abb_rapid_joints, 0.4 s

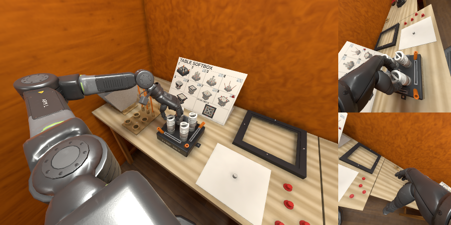R joints 101 59 -52 119 -96 109 -125, 391 -257 1212, 0 0 -100, 100 0 0, 96, tips 15 -12 123, 21 106 124, 4 106 125, -13 107 122, -28 104 102. L joints 91 94 -96 116 107 -52 -35, 359 373 951, 0 1 -100, -66 75 0, 34, tips 16 -21 124, 24 -70 125, 6 -70 125, -10 -40 58, -21 -40 52. Torso joints 302. Base. Head 46 42. Camera 64 61 1398, 49 53 -69, 72 -69 -2
T_ROB_R: MoveAbsJ [101.0,58.9,-52.0,119.2,-95.8,108.5,-125.1], vmax, fine, tool0;
T_ROB_R: g_MoveTo 96.0;
T_ROB_R: Set_thumb [14.9,-12.0,123.1];
T_ROB_R: Set_index [21.1,105.6,124.2];
T_ROB_R: Set_middle [3.9,106.3,125.3];
T_ROB_R: Set_ring [-12.6,106.7,121.6];
T_ROB_R: Set_little [-28.1,104.4,102.2];
T_ROB_L: MoveAbsJ [91.1,94.4,-96.0,115.7,107.1,-51.8,-35.0], vmax, fine, tool0;
T_ROB_L: g_MoveTo 34.1;
T_ROB_L: Set_thumb [15.9,-20.8,124.4];
T_ROB_L: Set_index [24.0,-69.8,125.5];
T_ROB_L: Set_middle [6.4,-69.9,125.4];
T_ROB_L: Set_ring [-10.0,-40.3,57.5];
T_ROB_L: Set_little [-21.2,-39.8,52.3];
Set_torso [302.2];
Set_base [0.0,0.0,0.0];
Set_head [46.4,42.4];

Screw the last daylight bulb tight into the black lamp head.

T_ROB_R: MoveAbsJ [100.7,59.0,-52.1,119.4,-96.0,108.2,-125.1], vmax, fine, tool0;
T_ROB_L: MoveAbsJ [92.3,79.9,-97.2,96.9,126.3,-79.5,-87.0], vmax, fine, tool0;
T_ROB_L: g_MoveTo 19.5;
T_ROB_L: Set_thumb [16.2,-38.0,120.4];
T_ROB_L: Set_index [22.7,-61.1,123.5];
T_ROB_L: Set_middle [6.0,-60.2,122.2];
T_ROB_L: Set_ring [-10.1,-42.7,56.1];
T_ROB_L: Set_little [-21.4,-41.6,50.6];
Set_torso [304.1];
Set_base [-0.1,0.1,0.0];
